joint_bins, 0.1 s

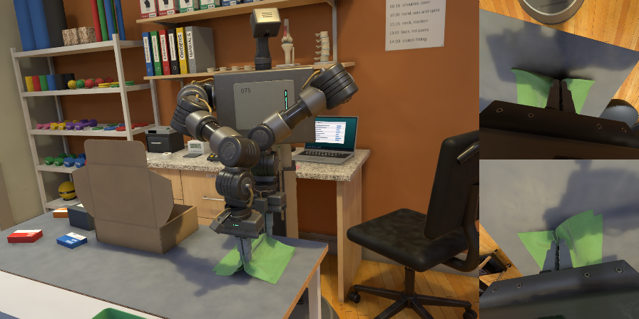R joints 89 -6 -118 48 -69 25 -12, 605 -50 52, -11 5 -99, -37 -93 0, 4. L joints 98 -4 -122 97 -56 2 -11, 462 2 54, 4 -2 -100, 37 93 0, 3. Torso joints 744. Base. Camera 1537 67 546, -96 -12 -24, -10 99 -7

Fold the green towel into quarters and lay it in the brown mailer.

135 130 132 133 122 130 129 0 136 130 134 132 124 135 130 0 128 128 128 128
